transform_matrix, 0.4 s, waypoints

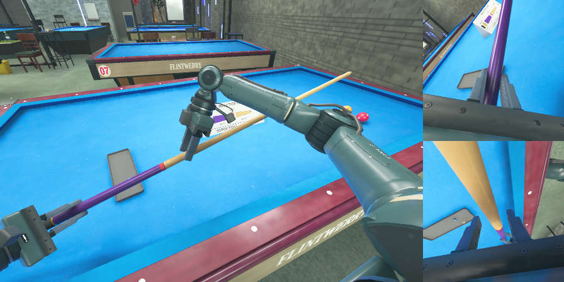R 498 -129 233, -15 45 -88, -98 5 19, 46. L 495 170 143, 59 -76 -29, -64 -20 -74, 23. Base. Head -24 36. Camera 110 -35 555, 74 -33 -59, -41 -91 0
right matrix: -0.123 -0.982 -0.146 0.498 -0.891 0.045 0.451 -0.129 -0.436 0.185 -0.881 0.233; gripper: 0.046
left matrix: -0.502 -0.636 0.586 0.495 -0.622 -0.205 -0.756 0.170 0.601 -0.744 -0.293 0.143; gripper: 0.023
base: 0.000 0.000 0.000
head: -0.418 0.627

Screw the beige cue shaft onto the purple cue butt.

right matrix: 0.096 -0.991 0.090 0.496 -0.891 -0.045 0.452 -0.129 -0.444 -0.123 -0.887 0.232
left matrix: -0.369 -0.821 0.436 0.496 -0.595 -0.152 -0.789 0.171 0.714 -0.550 -0.432 0.147; gripper: 0.000
head: -0.416 0.627
